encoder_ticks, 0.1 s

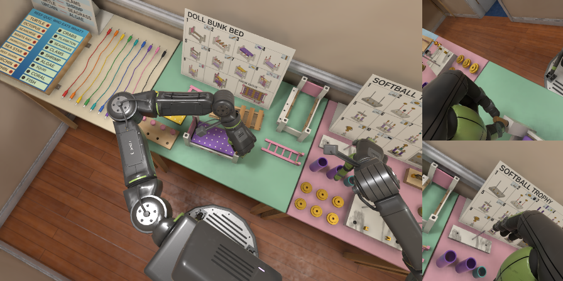R joints 113 38 -76 105 -100 98 -115, 477 -129 1090, 0 0 -100, 100 0 0, 96, tips 15 -12 123, 21 106 124, 4 106 125, -13 107 122, -28 104 102. L joints 94 58 -88 113 123 -70 -54, 369 150 903, 0 -1 -100, 25 97 -1, 0, tips 15 -37 124, 16 -57 125, 7 -45 63, -10 -42 56, -22 -42 51. Torso joints 308. Base. Camera 108 64 1829, 24 19 -95, 59 -80 -1
3331,2480,1184,3240,915,3161,737,96,15,-12,123,21,106,124,4,106,125,-13,107,122,-28,104,102,3115,2705,1042,3332,3448,1255,1435,0,15,-37,124,16,-57,125,7,-45,63,-10,-42,56,-22,-42,51,308,0,0,2048

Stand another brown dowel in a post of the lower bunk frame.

3331,2480,1184,3240,915,3161,737,96,15,-12,123,21,106,124,4,106,125,-13,107,122,-28,104,102,3106,2705,1039,3333,3442,1261,1432,0,16,-44,122,17,-50,123,7,-44,64,-11,-42,57,-22,-42,51,308,0,0,2048
